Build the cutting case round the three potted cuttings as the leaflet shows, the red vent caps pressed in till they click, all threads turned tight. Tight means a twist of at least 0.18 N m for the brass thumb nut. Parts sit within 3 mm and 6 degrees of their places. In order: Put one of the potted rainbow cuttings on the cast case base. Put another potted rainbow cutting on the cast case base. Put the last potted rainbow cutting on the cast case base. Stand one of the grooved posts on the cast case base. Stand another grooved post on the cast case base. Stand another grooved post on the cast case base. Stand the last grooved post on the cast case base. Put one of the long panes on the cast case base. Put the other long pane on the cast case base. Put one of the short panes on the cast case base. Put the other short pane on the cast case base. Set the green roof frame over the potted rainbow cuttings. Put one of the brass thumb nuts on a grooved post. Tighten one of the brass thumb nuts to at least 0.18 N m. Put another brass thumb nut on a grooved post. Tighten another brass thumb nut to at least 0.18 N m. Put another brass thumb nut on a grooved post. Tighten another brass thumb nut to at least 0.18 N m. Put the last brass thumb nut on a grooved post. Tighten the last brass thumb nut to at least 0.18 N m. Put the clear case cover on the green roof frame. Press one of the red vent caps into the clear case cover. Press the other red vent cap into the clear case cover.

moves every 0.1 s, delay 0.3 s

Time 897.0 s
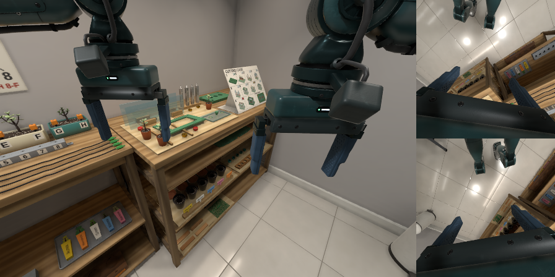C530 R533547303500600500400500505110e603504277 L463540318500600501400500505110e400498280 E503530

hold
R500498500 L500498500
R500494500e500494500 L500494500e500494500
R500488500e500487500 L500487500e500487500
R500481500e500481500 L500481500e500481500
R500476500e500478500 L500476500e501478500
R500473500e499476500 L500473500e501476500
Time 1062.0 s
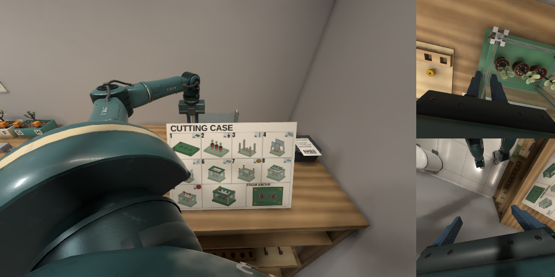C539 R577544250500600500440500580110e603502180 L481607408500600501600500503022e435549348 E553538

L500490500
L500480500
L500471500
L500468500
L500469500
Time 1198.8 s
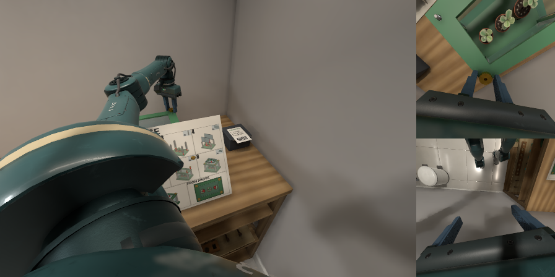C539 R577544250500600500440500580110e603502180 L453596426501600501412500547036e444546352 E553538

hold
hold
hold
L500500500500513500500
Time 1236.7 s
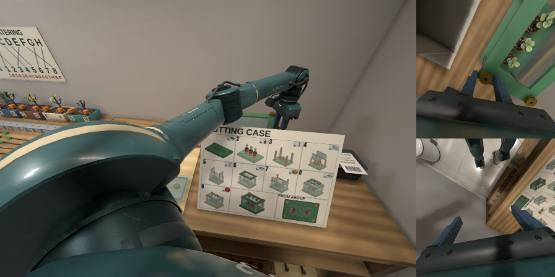C539 R577545250500600500440500580110e603502180 L571596386501600500483500598036e509548344 E553538

L500501500500504500500
L500501500500523500500
L500501500500544500500
L500501500500555500500
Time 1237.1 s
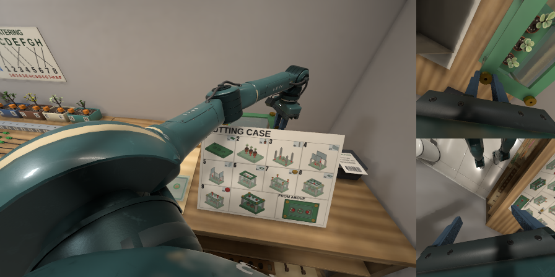C539 R577545250500600500440500580110e603502180 L571596386501600500483500599025e509548344 E553538

L500501500501557500500
L500501500501557500500
L500501500500557500500
L500501500500557500500
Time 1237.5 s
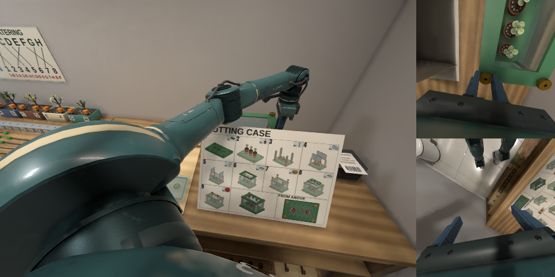C539 R577545250500600500440500580110e603502180 L571596386501600500543500590025e508548344 E553538

L500501500500557500500
L500501501500557500500
L500501501501557500500
L500501500501557500500
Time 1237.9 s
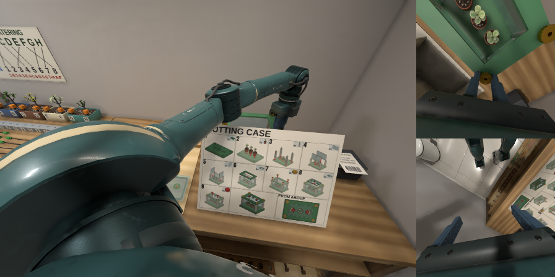C539 R577545250500600500440500580110e603502180 L571596385501600500595499531025e508547344 E553538

L500501500500557500500
L500501501500557500500
L500501501500558500500
L500501501500558500500
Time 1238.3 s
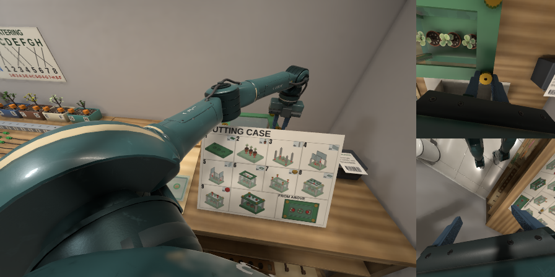C539 R577545250500600500440500580110e603502180 L571596385501600500588499452025e508547344 E553538

L500501501500557500500
L500501501501557500500
L500501501501557500500
L500501501501557500500
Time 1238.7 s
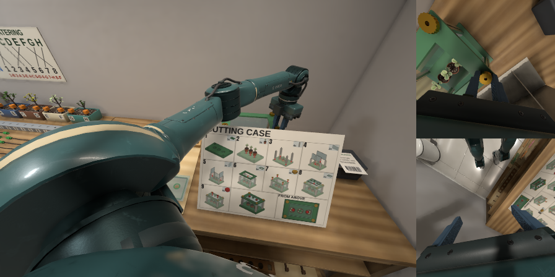C539 R577545250500600500440500580110e603502180 L571596386501600500525500403025e508546344 E553538

L500501501501557500500
L500501501501557500500
L500501501501558500500
L500501501501558500500
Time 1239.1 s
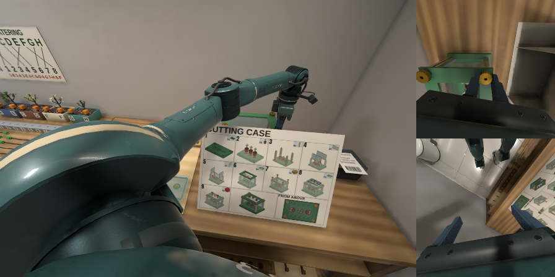C539 R577545250500600500440500580110e603502180 L571596386501600500447501415025e508546344 E553538

L501501501501557500500
L501501501501557500500
L501501501500557500500
L500501501500557500500
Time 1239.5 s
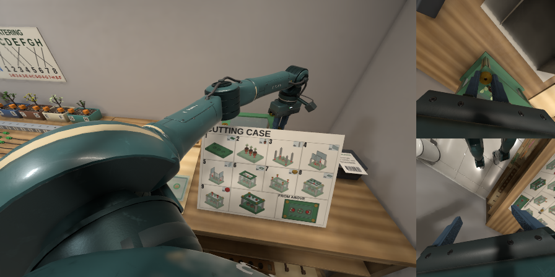C539 R577545250500600500440500580110e603502180 L571596386501600500402501481025e508546344 E553538

L500501500501553500500
L500501500501535500500
hold
hold
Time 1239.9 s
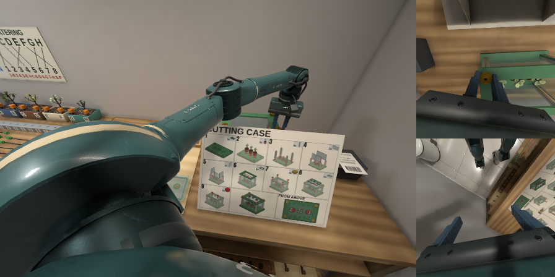C539 R577545250500600500440500580110e603502180 L571596386501600500424501565025e508545344 E553538

hold
L500501500500500501510
hold
L501500500500500500500
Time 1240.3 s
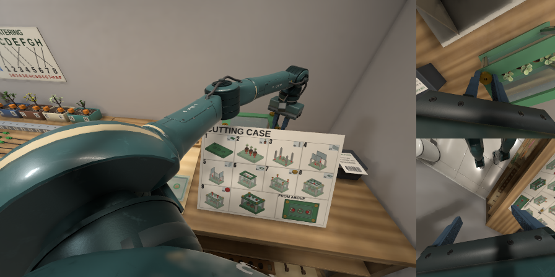C539 R577545250500600500440500580110e603502180 L571596386501600500433501574025e507545345 E553538

hold
L500499500500488500500
L500500500500466500500
L500500500500450500500
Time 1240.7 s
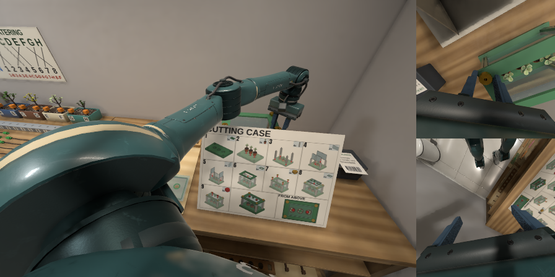C539 R577545250500600500440500580110e603502180 L571597386501600500433500574035e508545344 E553538

L500500500500444500500
L500500500500443500500
L500500500500443499500
L499500500500443499500
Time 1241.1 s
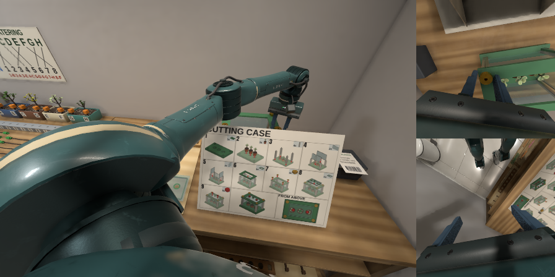C539 R577545250500600500440500580110e603502180 L571596386501600500405501532035e508545344 E553538

L499500501500443500500
L500501500500443500500
L501500500500443500500
L500500500500443500500
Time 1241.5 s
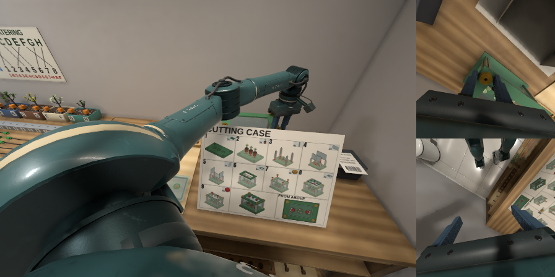C539 R577545250500600500440500580110e603502180 L571596386501600500412501453035e508546344 E553538

L500500500500442500500
L500500499500443500500
L500500499500443499500e498504502
L500500500500443499500
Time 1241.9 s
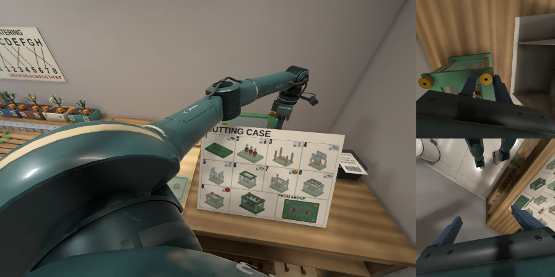C539 R577545250500600500440500580110e603502180 L571596386501600500474501404035e508546344 E553538

L499501500500443500500
L500500500500443500500
L500500499500443500500
L500500500500443500500
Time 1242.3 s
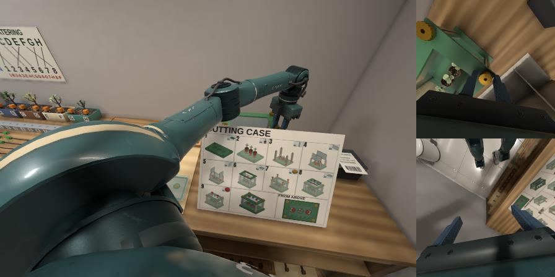C539 R578545250500600500440500580110e603502180 L571596386501600500553500415035e508547344 E553538

L500500500500443500500
L501500500500443500500
L501500500500443500500
L500500500500443500500
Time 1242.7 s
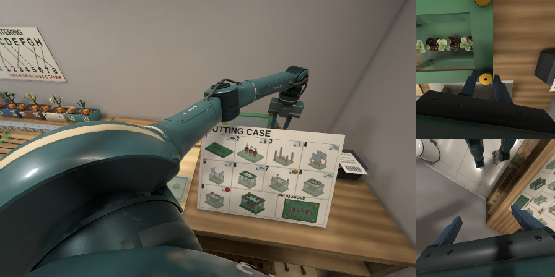C539 R577545250500600500440500580110e603502180 L571596386501600501599499490035e508547344 E553538

L500500500500442500500
L500500500500442500500
L500500500500443499500
L500500500500443499500
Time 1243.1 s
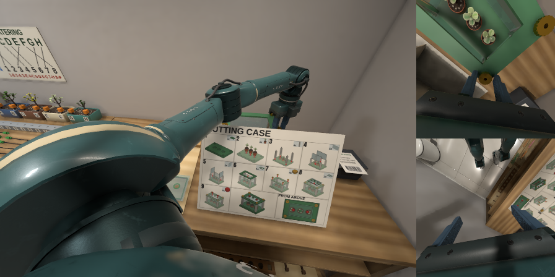C539 R577545250500600500440500580110e603502180 L571596385501600501582499557035e508547344 E553538

L499500501500443500500
L500500500499455500500
L500500500500477500500
hold
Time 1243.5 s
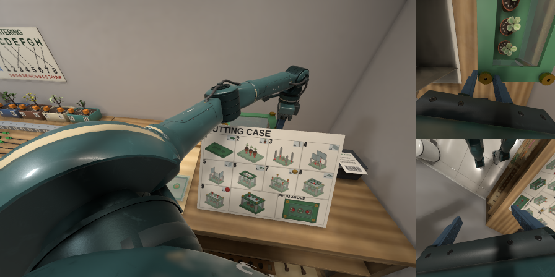C539 R577545250500600500440500580110e603502180 L571596386501600501514499599035e508548344 E553538

hold
L500500500500500500465
hold
hold
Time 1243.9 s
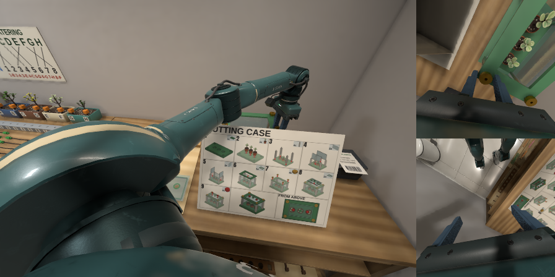C539 R577545250500600500440500580110e603502180 L571596386501600501483499599035e508548344 E553538

hold
hold
hold
L500500500500512500500
